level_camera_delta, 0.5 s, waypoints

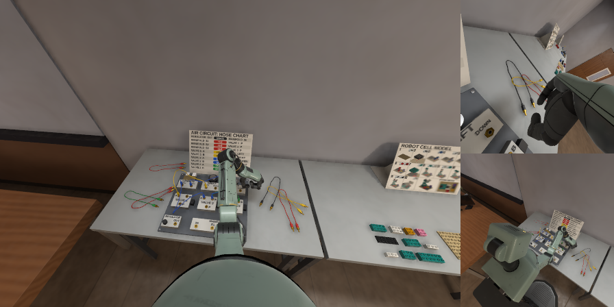R 122 761 509, 8 97 -22, 100 -7 5, 11, tips 22 35 129, 23 78 131, 8 52 89, -14 48 79. Base. Head 3 44. Camera 889, 0 70 72, 100 0 0

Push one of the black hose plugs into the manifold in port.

R567554489478512501501t500500500i500500500m500500500r500500500 B501500500
